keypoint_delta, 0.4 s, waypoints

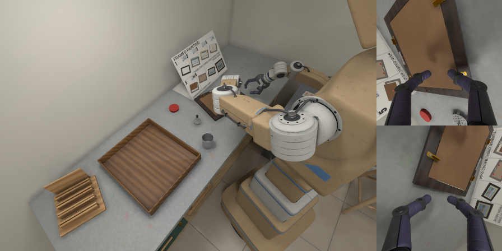R 331 811 909, -47 82 33, -67 -57 47, 32, tips 0 -25 146, 0 24 147. L 146 819 799, -14 88 45, 25 47 -85, 33, tips 0 25 146, 0 -24 146. Base. Camera 872, -6 78 62, 100 7 0

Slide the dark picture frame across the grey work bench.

R500500500503502498497497502t500500500i500500500 L461491466499493517506492508t500500500 B500500500
